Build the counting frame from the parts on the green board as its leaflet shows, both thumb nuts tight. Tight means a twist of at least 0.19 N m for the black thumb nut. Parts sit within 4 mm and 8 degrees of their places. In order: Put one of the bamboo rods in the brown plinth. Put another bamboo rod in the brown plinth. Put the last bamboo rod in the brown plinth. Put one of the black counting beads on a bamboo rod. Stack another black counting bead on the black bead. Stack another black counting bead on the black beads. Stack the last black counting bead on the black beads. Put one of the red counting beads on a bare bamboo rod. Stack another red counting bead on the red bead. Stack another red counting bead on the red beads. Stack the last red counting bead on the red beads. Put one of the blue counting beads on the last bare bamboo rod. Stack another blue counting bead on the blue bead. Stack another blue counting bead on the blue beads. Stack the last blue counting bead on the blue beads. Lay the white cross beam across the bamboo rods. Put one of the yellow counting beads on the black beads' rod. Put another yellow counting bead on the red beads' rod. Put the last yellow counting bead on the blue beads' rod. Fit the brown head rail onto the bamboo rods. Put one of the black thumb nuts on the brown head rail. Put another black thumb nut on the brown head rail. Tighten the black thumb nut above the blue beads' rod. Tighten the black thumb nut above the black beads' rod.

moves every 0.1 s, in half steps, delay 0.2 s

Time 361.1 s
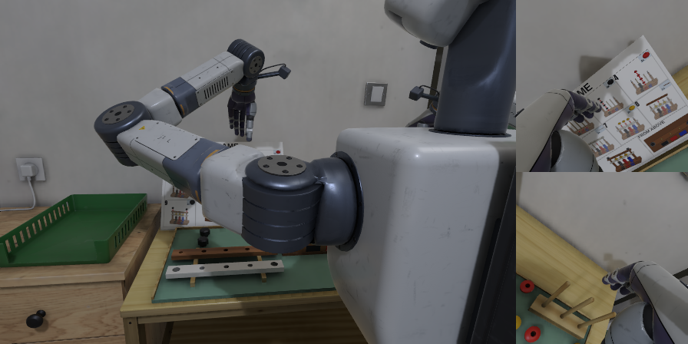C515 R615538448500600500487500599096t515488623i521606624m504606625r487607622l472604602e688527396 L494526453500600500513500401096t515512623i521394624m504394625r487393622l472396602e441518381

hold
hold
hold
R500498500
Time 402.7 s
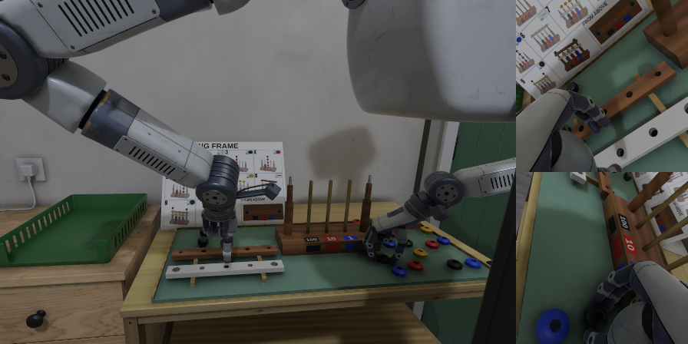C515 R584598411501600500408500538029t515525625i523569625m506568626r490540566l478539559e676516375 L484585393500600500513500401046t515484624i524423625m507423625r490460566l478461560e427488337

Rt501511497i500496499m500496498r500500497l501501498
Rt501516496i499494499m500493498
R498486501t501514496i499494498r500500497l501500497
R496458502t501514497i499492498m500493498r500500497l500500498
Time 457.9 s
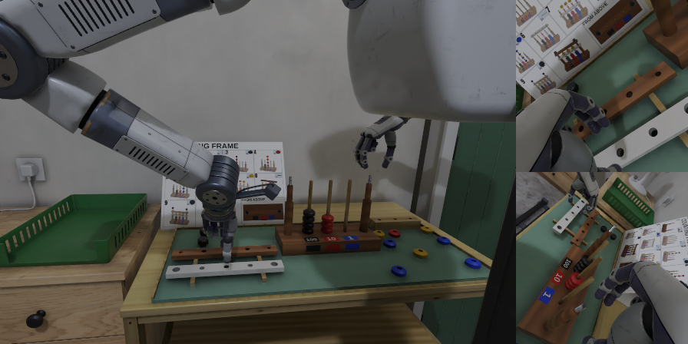C515 R588544442500600500401500484045t515517624i523577625m506577625r490540566l479539559e677486402 L484585393500600500513500401046t515484624i524423625m507423625r490460566l478461560e427488337

R568554516500462500500
R560566513500462500500
R548582512499462498500
R536594509499460498500
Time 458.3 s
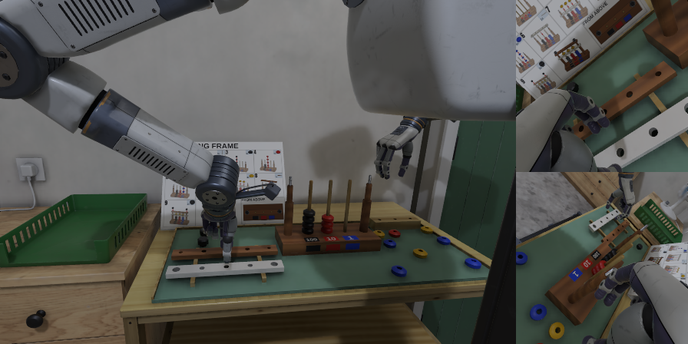C515 R602554445499600500409499458045t515517624i523577625m506577625r490540566l479539559e677489401 L484585393500600500513500401046t515484624i524423625m507423625r490460566l478461560e427488337

R523606507502462499500e453538523
R514610502502464499500
R507604501502468499500
R502588499500474500500
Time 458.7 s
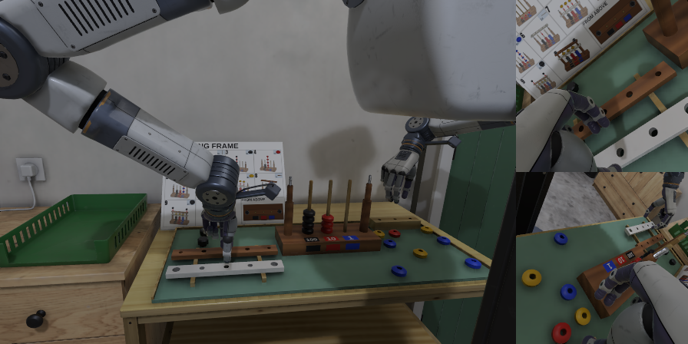C515 R608572447500600500421500439045t515517624i523577625m506577625r490540566l479539559e671495404 L484585393500600500513500401046t515484624i524423625m507423625r490460566l478461560e427488337

R500562500500482500500
hold
R500508500
R500500500502500499500
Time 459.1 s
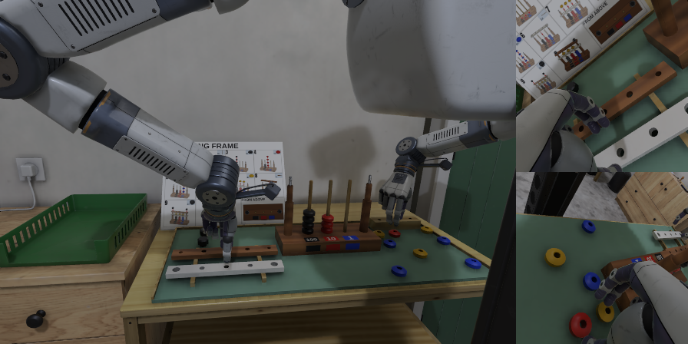C515 R608588447500600499432499426045t515517624i523577625m506577625r490540566l479539559e660503407 L484585393500600500513500401046t515484624i524423625m507423625r490460566l478461560e427488337

hold
R500502500
R501518502
R499538503t500501500
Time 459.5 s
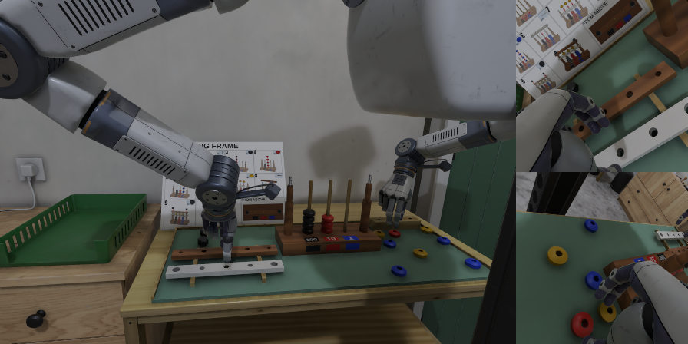C515 R608588447500600500432500426045t515517624i523577625m506577625r490540566l479539559e660503407 L484585393500600500513500401046t515484624i524423625m507423625r490460566l478461560e427488337

R498550501t500505499i500498500m500497499r500500499
R500548500t500505500i500496500m500495500r500500501
R500532500r500500501
R500514500t500503500i500496500m500496500
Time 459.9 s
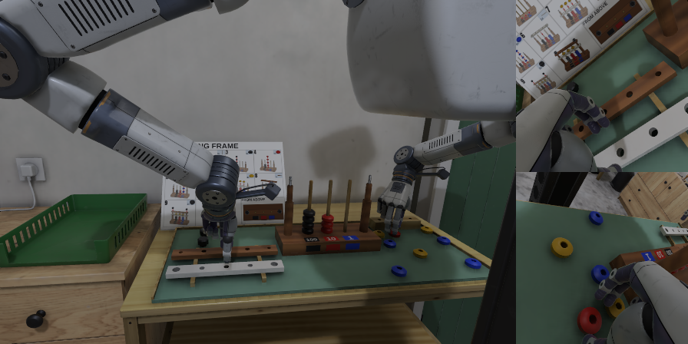C515 R608595447500600500432500426041t515519624i523576625m506575625r490540566l479539559e656506407 L484585393500600500513500401046t515484624i524423625m507423625r490460566l478461560e427488337

Rt500503500i500496500m500495500
Rt500503500i500496500m500495500
Rt500503500i500496500m500496500r500500499
Rt500503500i500496500m500495500
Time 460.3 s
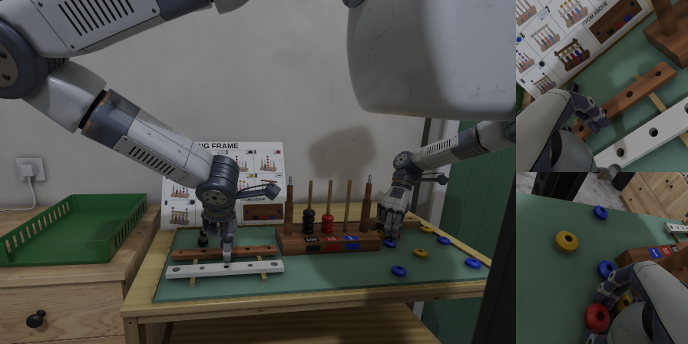C515 R608598447500600500432500426030t515524624i523570625m506568625r490540567l479539559e653508407 L484585393500600500513500401046t515484624i524423625m507423625r490460566l478461560e427488337

Rt500499500i500496500m501500500
Rt500504499i500499500m500499499
Rt501510498i500498499m500497498r500500497l500500498
R500484500500504500500t501515497i499496499m499494498
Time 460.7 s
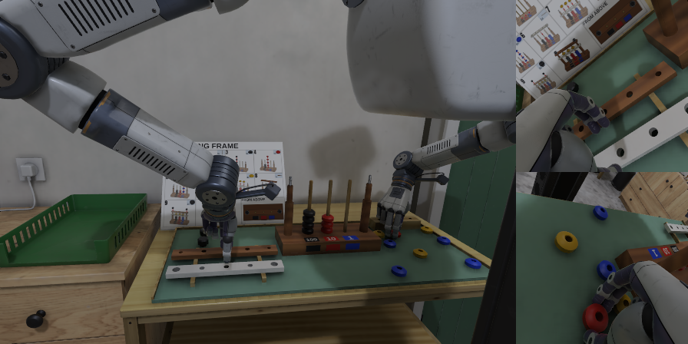C515 R608598447500600500432500426029t515523624i523567625m507567625r490540566l479539559e654508407 L484585393500600500513500401046t515484624i524423625m507423625r490460566l478461560e427488337

R500454500500512500500r500500497l501500497e539474499
R496420502500520500500i499493498m500493498r500500497e559458494
R489398501500528500500i499492498r500500497l501500498e566452490
R476392501500532500500r500500497l500500498e558454487
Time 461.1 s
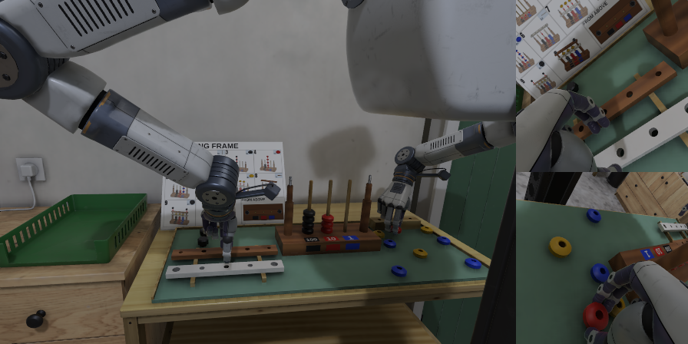C515 R608590447500600500427500431026t516527624i523569625m506566625r490540562l479539556e660504406 L484585393500600500513500401046t515484624i524423625m507423625r490460566l478461560e427488337

R461398501500536500500t500513497r500500497l500500498e545460492
R448414503498538501500
R440430505498540501500r500501498l500501498
R431444504500540500500
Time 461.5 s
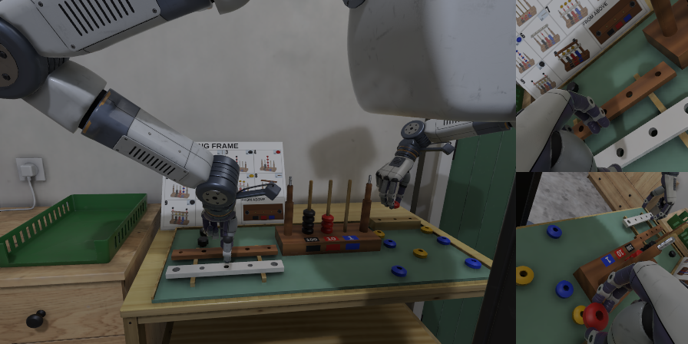C515 R602572447501600501415501448025t515526624i523568625m506565625r490540559l479540554e669497404 L484585393500600500513500401046t515484624i524423625m507423625r490460566l478461560e427488337

R424454503500540500500
R415458503500542500500t501513497r499501498l500501499
R413460504501542502500e481490520
R411462499501540502500e478486524
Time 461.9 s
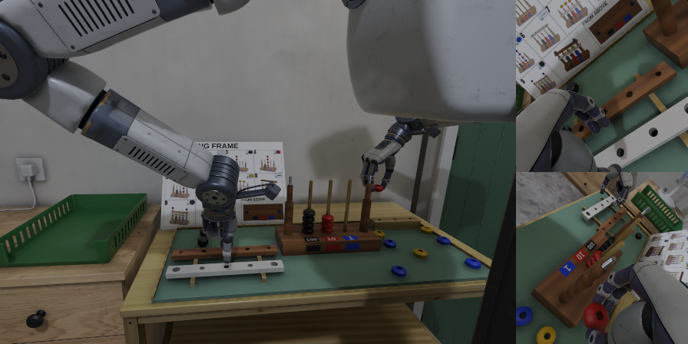C515 R586559448501600500403501477025t515526624i523568625m506565625r490541557l479541552e669494406 L484585393500600500513500401046t515484624i524423625m507423625r490460566l478461560e427488337

R413464491501540502500t502513497r500502499l500501499
R419466479500540500500
R422466467500542500500
R426468453500542500500
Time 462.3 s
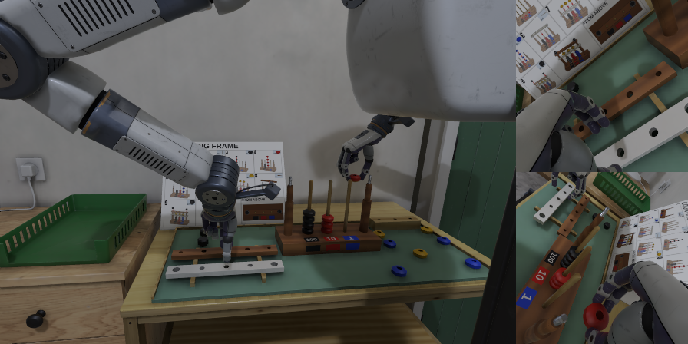C515 R568552446500600500400500505025t515527624i523568625m506565625r490543556l478542551e664491411 L484585393500600500513500401046t515484624i524423625m507423625r490460566l478461560e427488337

R428468444501542502500
R441476446501536502500
R456494459500526500500
R473506477500516500500
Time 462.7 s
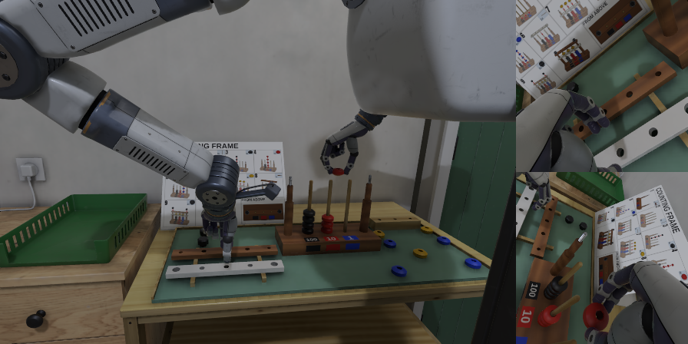C515 R555546436500600500405500531025t516526624i523568625m506564625r490543556l478542551e659494413 L484585393500600500513500401046t515484624i524423625m507423625r490460566l478461560e427488337

R489506492
hold
R502500499
hold
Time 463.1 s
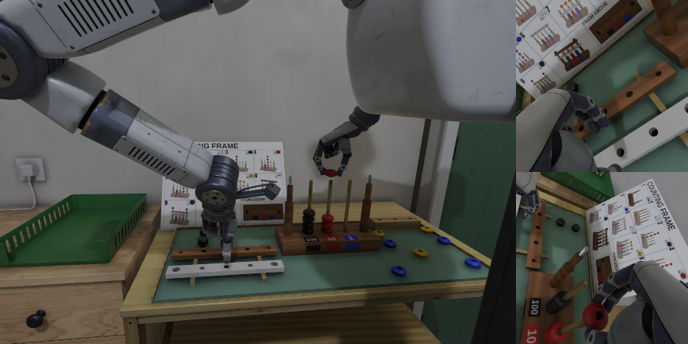C515 R551547433500600500408500538025t516526624i523568625m506565625r490543556l478542551e656496413 L484585393500600500513500401046t515484624i524423625m507423625r490460566l478461560e427488337

hold
hold
R501506502
R504514503t499513496
R504520503
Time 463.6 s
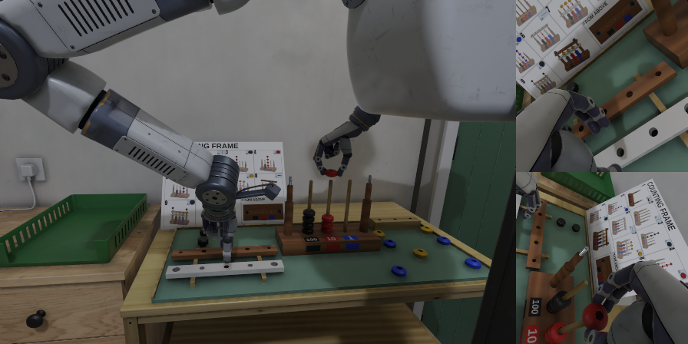C515 R551547433500600500407500538026t516526624i523568625m506566625r490543556l478542551e656496413 L484585393500600500513500401046t515484624i524423625m507423625r490460566l478461560e427488337

R501526502
R500546500
R500566500
R500576500
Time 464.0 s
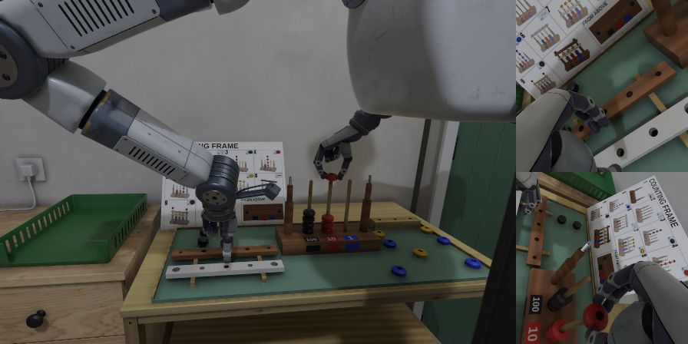C515 R552551434500600500407500538026t515526624i523568625m506566625r490543556l478542551e656499412 L484585393500600500513500401046t515484624i524423625m507423625r490460566l478461560e427488337

R500570500t501510498i500495499m500496499
R499546498t500503500i500498500m500499500
R499522498500500500500t500499500i500501500m500501500
R500506500t500497500i499503500m500503500
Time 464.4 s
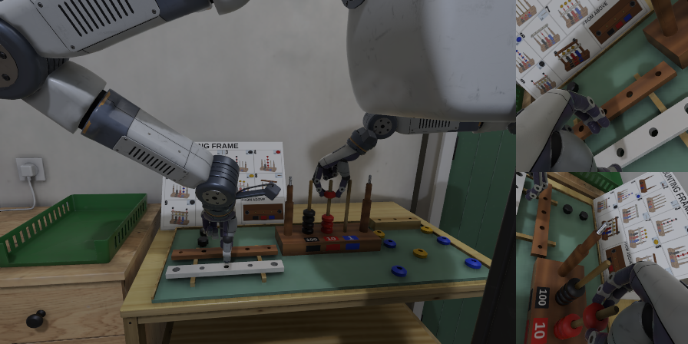C515 R552566434500600500407500538026t515526624i524568625m506566625r490543556l478542551e654505409 L484585393500600500513500401046t515484624i524423625m507423625r490460566l478461560e427488337

Rt500495500i500505500m500505500
Rt500492500i500508500m500510500r500498504l501498503
Rt500494500i500506500m500508500r500499504l501497504
Ri500503500r500498507l500499504
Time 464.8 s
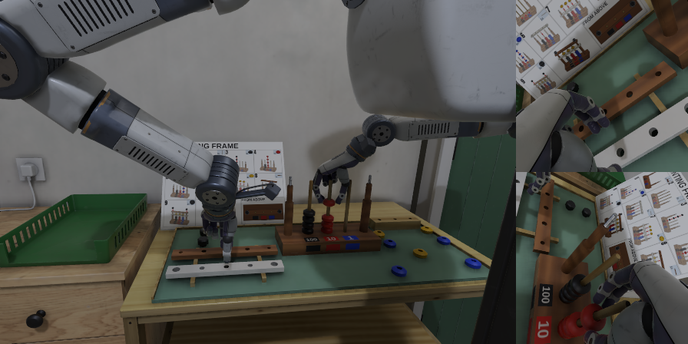C515 R552567433500600500407500538035t515521624i523572625m506570625r490543556l478542551e654505409 L484585393500600500513500401046t515484624i524423625m507423625r490460566l478461560e427488337

Rl500499502
R500484500r500500504l500500502
R500460500r500500502
R500430500r500500502l500500502e509466518
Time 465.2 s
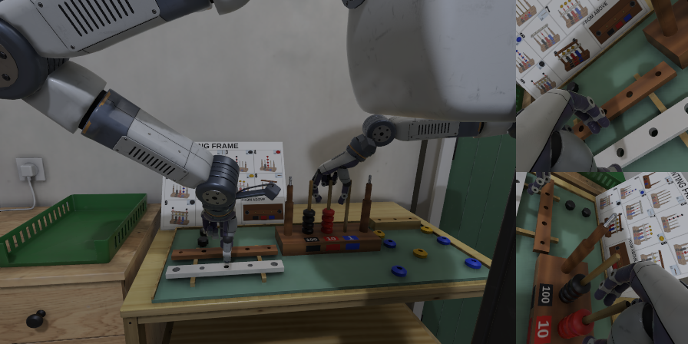C515 R552567434500600500407500538045t515517624i523577625m506577625r490540563l478540555e654505409 L484585393500600500513500401046t515484624i524423625m507423625r490460566l478461560e427488337

R502408499e510456522
R509408487l500500502e519458515
R521434465r500500501e529472499
R537474442l501500501
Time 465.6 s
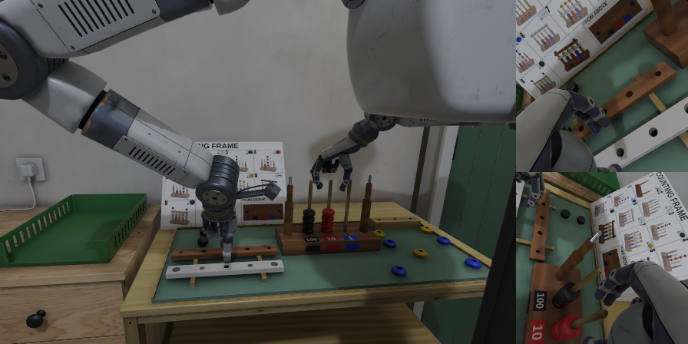C515 R552555433500600500408500538045t515516624i523577625m506577625r490541565l478540557e656500411 L484585393500600500513500401046t515484624i524423625m507423625r490460566l478461560e427488337

R547512428
R554544423l501500501
R557560426
R558570436
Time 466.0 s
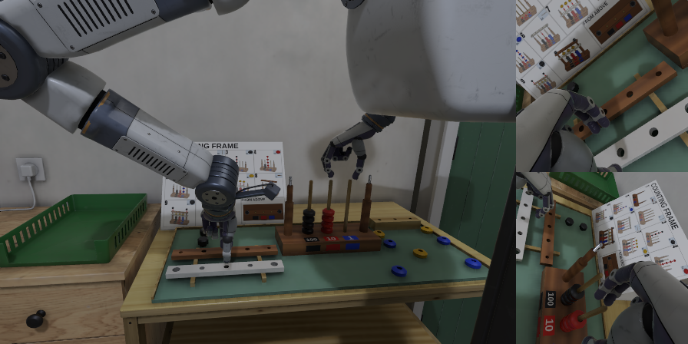C515 R560549422500600500408500538045t515516624i523577625m506577625r490541566l479540559e666498405 L484585393500600500513500401046t515484624i524423625m507423625r490460566l478461560e427488337

R558578445
R557582452
R557586457
R557586457
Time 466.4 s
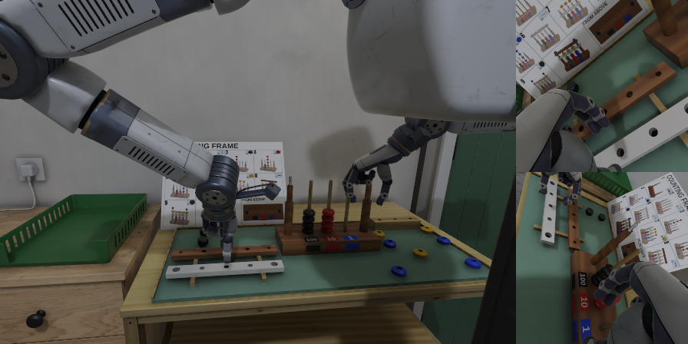C515 R571563409500600500408500538045t515516624i523577625m506577625r490541566l479540560e677502393 L484585393500600500513500401046t515484624i524423625m507423625r490460566l478461560e427488337

R557586457e531504449
R552576461
R544564467
R529544477
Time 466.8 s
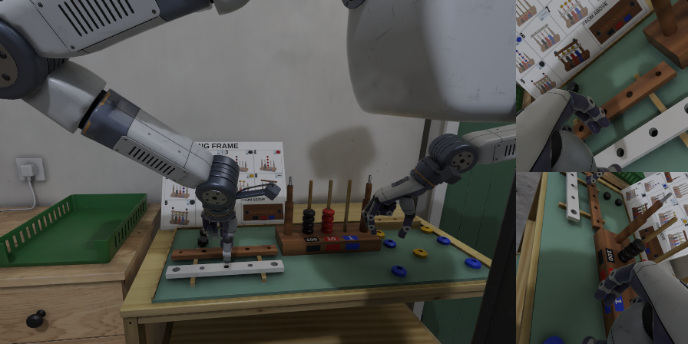C515 R581578402500600500408500538045t515516624i523577625m506577625r490541566l479540560e682503384 L484585393500600500513500401046t515484624i524423625m507423625r490460566l478461560e427488337

R513522489
hold
hold
hold
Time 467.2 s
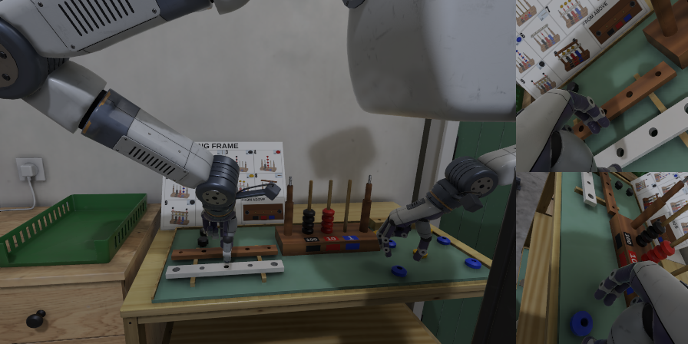C515 R587588397500600500408500538045t515516624i523577625m506577625r490541566l479540560e684504379 L484585393500600500513500401046t515484624i524423625m507423625r490460566l478461560e427488337

R500518500
R500540500t500501500
R500552500t501505500i500497500m500497500r500500499l500500499
R500548500i500495500m500495500r500499500l500499500
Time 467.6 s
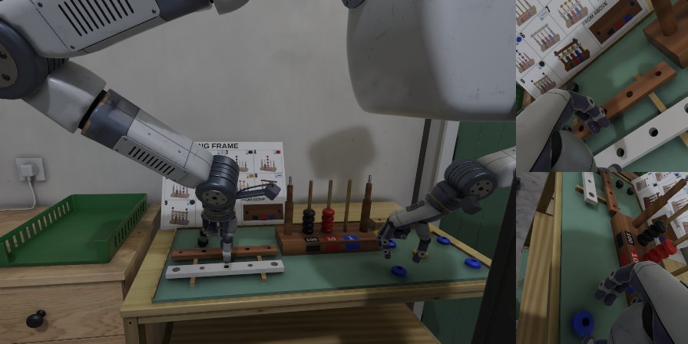C515 R587591397500600500407500538045t515516624i523577625m506577625r490541566l479540560e683506379 L484585393500600500513500401046t515484624i524423625m507423625r490460566l478461560e427488337

R501532502t500504500i500495500m500495500
Rt500504500i500495500m500495500
Ri500495500m500495500
R500500500t500503500i500495500m500495500r500501500
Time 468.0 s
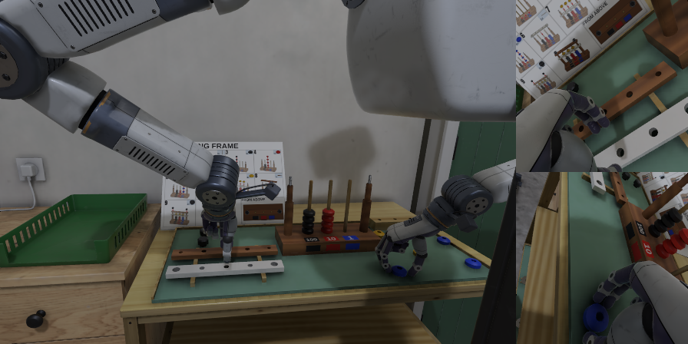C515 R587598397500600500407500538034t515522624i523571625m506571625r490540566l479539560e681509378 L484585393500600500513500401046t515484624i524423625m507423625r490460566l478461560e427488337

Rt500503500i500495500m500495500
Rt500499500i500495500m500498500
Rt500503499i500499499m500499499
Rt501509498i500497499m500497498r500500498l500501498
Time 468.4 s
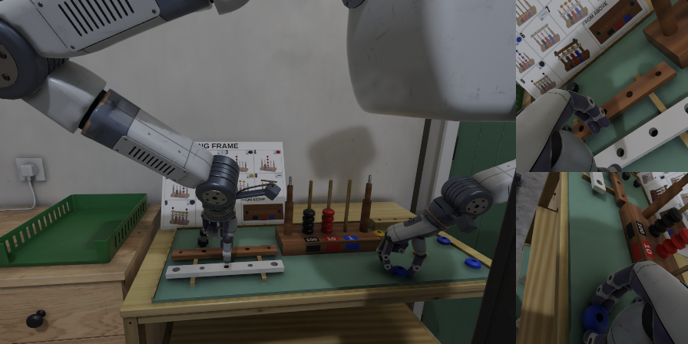C515 R587598397500600500407500538029t515523624i524566626m506567626r490540566l479539560e681509378 L484585393500600500513500401046t515484624i524423625m507423625r490460566l478461560e427488337

Rt501516497i499496499m500495498r500500497l501500497
R500486500i499494498m500494498r500500497l501500497
R500460500i499493498m500493498r500500497l501501497
R495432504i499492498m500492498r500500497l501500497
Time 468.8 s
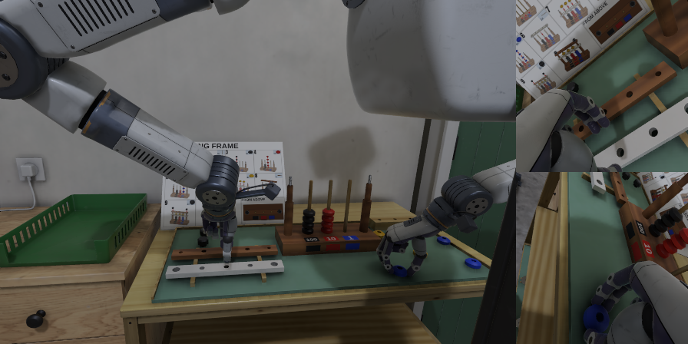C515 R587597397500600500408500538026t515525624i524566625m506567625r490540564l479539557e681509378 L484585393500600500513500401046t515484624i524423625m507423625r490460566l478461560e427488337

R487410511r500500497l500500498
R474402519r500500497l500500498e505466533
R461402530e491474546
R456410541i499494498r500501497l500501498
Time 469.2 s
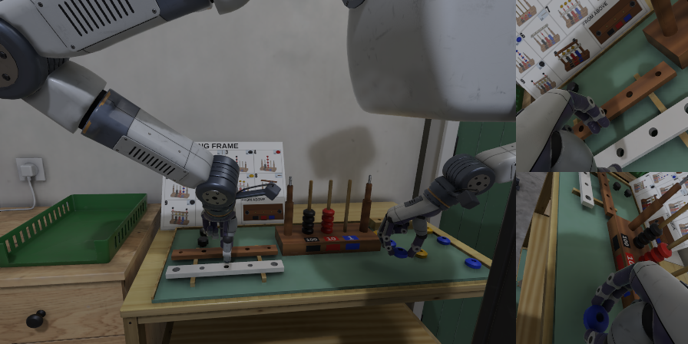C515 R585581399500600500408500538026t515525624i524565625m507566625r490540560l479539554e684502381 L484585393500600500513500401046t515484624i524423625m507423625r490460566l478461560e427488337

R454416551
R455420559
R458426565t501514497r499501499l500501499
R461430576
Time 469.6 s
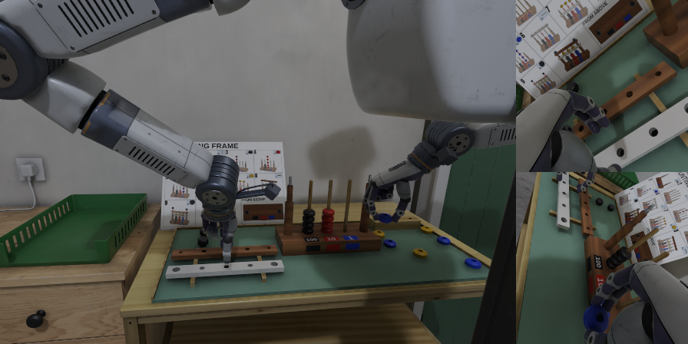C515 R577565407500600500408500538026t515525624i524565625m507566625r491541557l479540552e681500389 L484585393500600500513500401046t515484624i524423625m507423625r490460566l478461560e427488337

R465434584
R468440586r500501499
R470446581e465468548
R475462568e472474538
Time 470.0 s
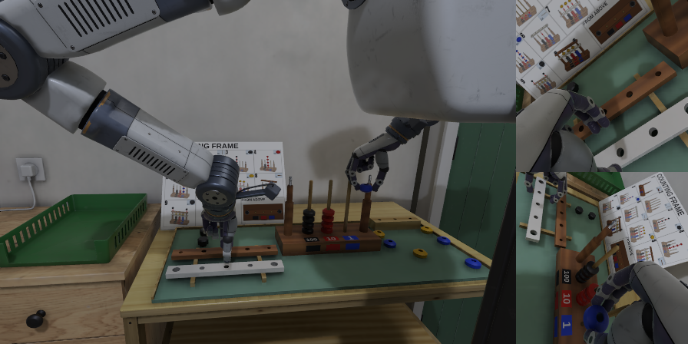C515 R570551422500600500407500538026t515525624i524565625m507566625r490542557l478541551e674495400 L484585393500600500513500401046t515484624i524423625m507423625r490460566l478461560e427488337

R484490545
R493510523
hold
hold
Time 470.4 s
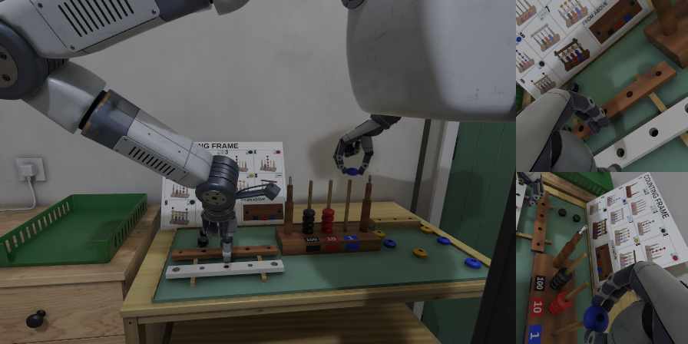C515 R565546435500600500407500538026t515525624i524565625m507566625r490542556l478541551e668491408 L484585393500600500513500401046t515484624i524423625m507423625r490460566l478461560e427488337

R500500500
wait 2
R498506501
R498512501
R500520500
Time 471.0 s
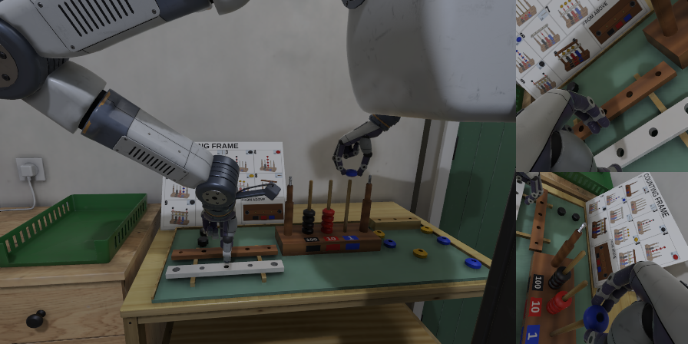C515 R565547435500600500407500538026t515525624i524565625m507566625r490542556l478541551e668491408 L484585393500600500513500401046t515484624i524423625m507423625r490460566l478461560e427488337

R500526500
R500546500
R500566500
R502576499
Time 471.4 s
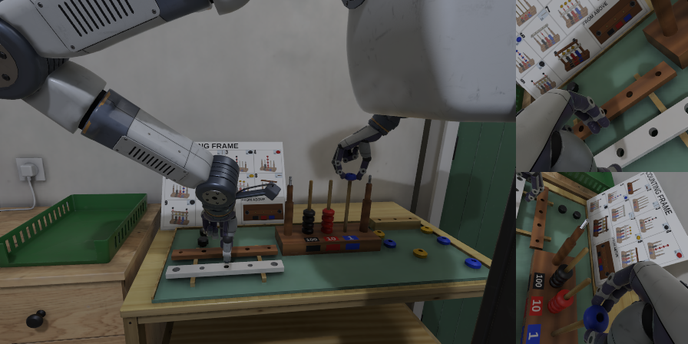C515 R565551435500600500407500538026t515525624i524565625m507566625r490542556l478541551e667494407 L484585393500600500513500401046t515484624i524423625m507423625r490460566l478461560e427488337

R500570500t501511498i499495499m500495498
R500546500t500504499i500498499m500498499
R500522500t500499500i500501500m500501500
Rt500497500i500503500m500503500
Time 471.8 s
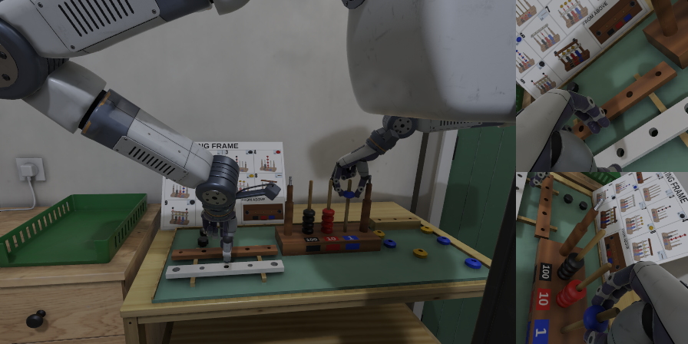C515 R565565435500600500407500538027t515524624i524566625m507567625r490542556l478541551e665500405 L484585393500600500513500401046t515484624i524423625m507423625r490460566l478461560e427488337

Rt500495500i500505500m500505500
Rt500491500i500510500m500510500r500500503l500500503
Rt500495500m500507500r500499504l500499503
R501500502r500500505l501498506
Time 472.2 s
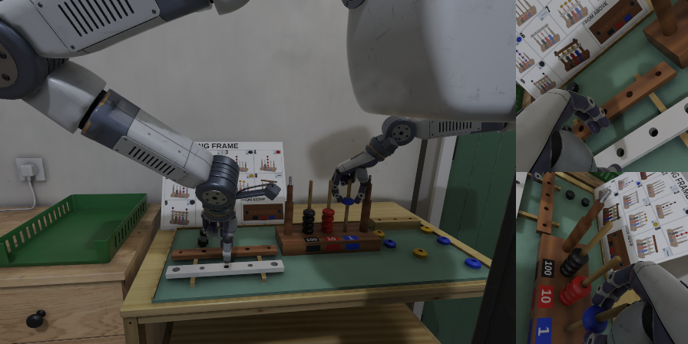C515 R565567435500600500407500538033t515521624i524569625m507570625r490542556l478541551e665500405 L484585393500600500513500401046t515484624i524423625m507423625r490460566l478461560e427488337

Rr500499504
Rr500500503l500500503
R500492500r500500502l500500502
R500468500500504500500r500500502l500500502
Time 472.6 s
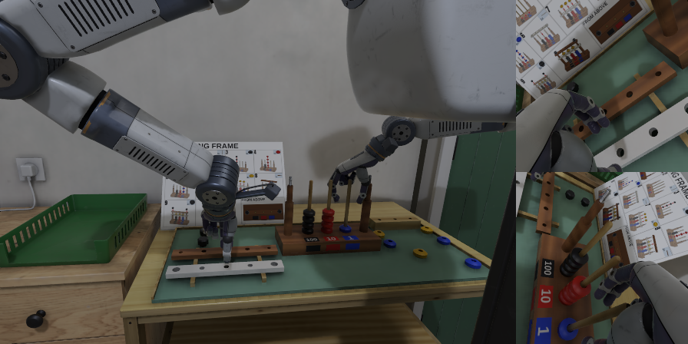C515 R565567435500600500407500538045t515516624i524577625m507577625r490542562l479539557e665500405 L484585393500600500513500401046t515484624i524423625m507423625r490460566l478461560e427488337

R502440499500506500500
R508412498500508500500r500499501e520460508
R522404496500510500500r500499501
R550412494500514500500r500499501
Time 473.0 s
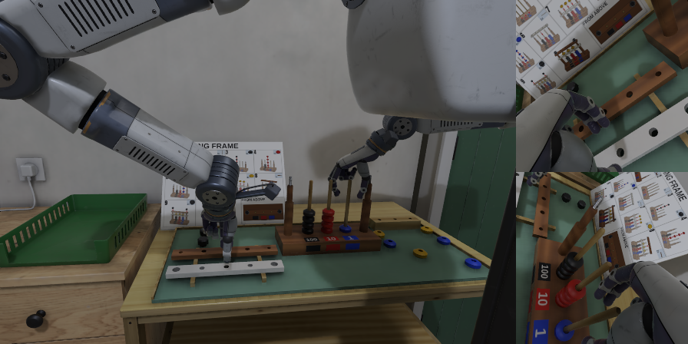C515 R565561435500600500408500540045t515516624i524577625m507577625r490541564l479539559e666498406 L484585393500600500513500401046t515484624i524423625m507423625r490460566l478461560e427488337

R575434490498516501500
R596462487498516501500r500500501
R601492484500516500500
R599524485499518498500
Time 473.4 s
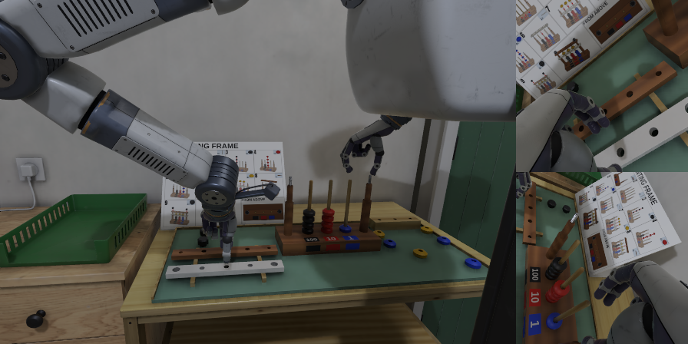C515 R576543434500600500413500549045t515516624i524577625m507577625r490540566l479539559e680487399 L484585393500600500513500401046t515484624i524423625m507423625r490460566l478461560e427488337

R585552488499520498500
R556582493499520498500
R531602496500518500500
R510610497500516500500e488544493
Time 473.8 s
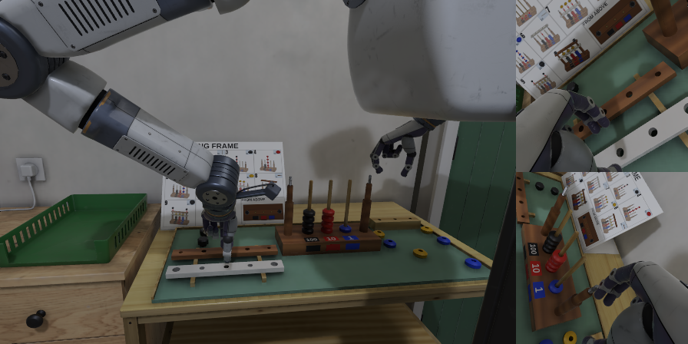C515 R595549431500600500420500560045t515516624i524577625m507577625r490540566l479539559e690485386 L484585393500600500513500401046t515484624i524423625m507423625r490460566l478461560e427488337

R502612499500514500500
R500608500500514500500
R500604500500514500500
R499588498502512499500
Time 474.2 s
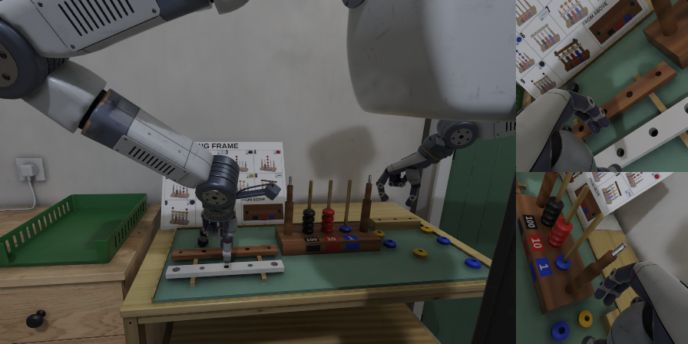C515 R597571431500600499427500568045t515516624i524577625m507577625r490540566l479539559e686495385 L484585393500600500513500401046t515484624i524423625m507423625r490460566l478461560e427488337

R499564498502508499500
R499536498
hold
R501500502
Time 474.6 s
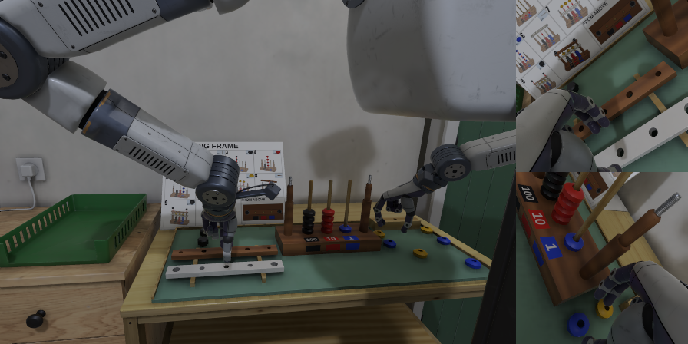C515 R597587430500600499432501573046t515516624i524577625m507577625r490540566l479539559e682503383 L484585393500600500513500401046t515484624i524423625m507423625r490460566l478461560e427488337

hold
hold
hold
R500520500
R498540501t500501500m500499500
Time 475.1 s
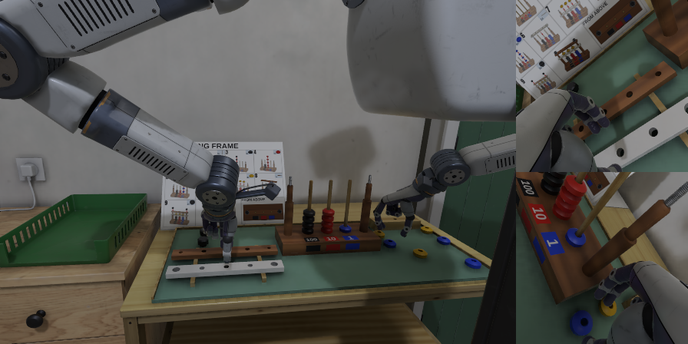C515 R597588431500600500432500574046t515516624i524577625m507577625r490540566l479539559e682503383 L484585393500600500513500401046t515484624i524423625m507423625r490460566l478461560e427488337

R497552499t500506499i499498500m500497499r500500499
R500546500t500505500i500496500m500495500r499500500
R500530500t500504500i500496500m500495500r499500500
R502514499t500503500i500496500m500496500r500500501
